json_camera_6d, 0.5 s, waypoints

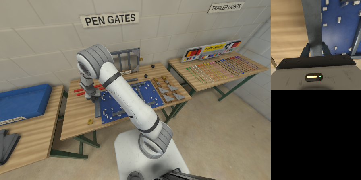R -340 98 802, 0 63 78, 95 -23 19, 40. Base. Camera 776, 0 -63 -78
{"arm": {"position": [-0.340, 0.098, 0.802], "rotation": [-0.300, -0.743, 0.598, 0.954, -0.230, 0.192], "gripper": 0.040}, "base": [0.000, 0.000, 0.000]}

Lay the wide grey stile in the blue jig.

{"arm": {"position": [-0.268, 0.095, 0.838], "rotation": [-0.316, -0.735, 0.600, 0.949, -0.244, 0.200], "gripper": 0.000}, "base": [0.000, 0.000, 0.000]}
